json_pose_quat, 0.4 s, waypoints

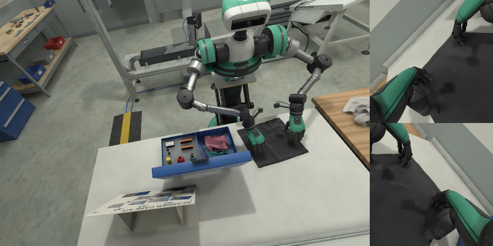R 514 -23 877, 1 -1 -100, 90 43 0, 66, tips 15 6 124, 21 87 125, 4 87 125, -13 88 122, -27 89 109. L 490 175 879, 0 -1 -100, -98 19 0, 66, tips 15 -6 125, 21 -87 125, 4 -87 125, -13 -88 121, -28 -90 109. Base. Camera 974 -364 1781, -62 -4 -78, 12 98 -14
{"right": {"position": [0.514, -0.023, 0.877], "rotation": [0.005, 0.533, 0.846, -0.002], "gripper": 0.066, "thumb": [0.015, 0.006, 0.124], "index": [0.021, 0.087, 0.125], "middle": [0.004, 0.087, 0.125], "ring": [-0.013, 0.088, 0.122], "little": [-0.027, 0.089, 0.109]}, "left": {"position": [0.490, 0.175, 0.879], "rotation": [0.002, 0.637, -0.771, 0.003], "gripper": 0.066, "thumb": [0.015, -0.006, 0.125], "index": [0.021, -0.087, 0.125], "middle": [0.004, -0.087, 0.125], "ring": [-0.013, -0.088, 0.121], "little": [-0.028, -0.090, 0.109]}, "base": [0.000, 0.000, 0.000]}

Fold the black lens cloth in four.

{"right": {"position": [0.514, -0.022, 0.872]}, "left": {"position": [0.491, 0.175, 0.875], "index": [0.021, -0.087, 0.126]}}
